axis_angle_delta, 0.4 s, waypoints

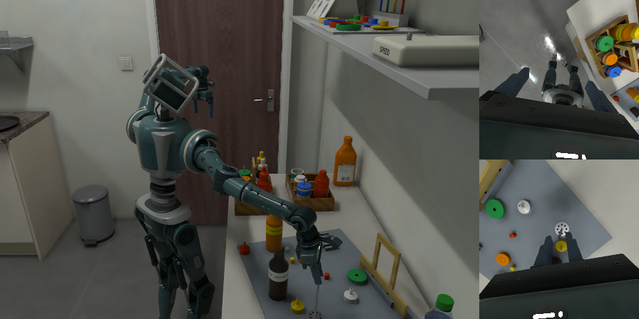R -36 -856 179, 14 -24 -96, -89 -46 -1, 26. L 334 114 416, 0 0 -100, 0 -100 0, 110. Base. Camera -846 -1330 982, 64 65 -41, 71 -71 -1

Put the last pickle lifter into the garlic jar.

right position: 0.3 -0.3 -4.0; rotation: -0.22 0.98 0.02 1.0
left position: 0.0 0.0 0.0
base: 0.0 0.0 0.0
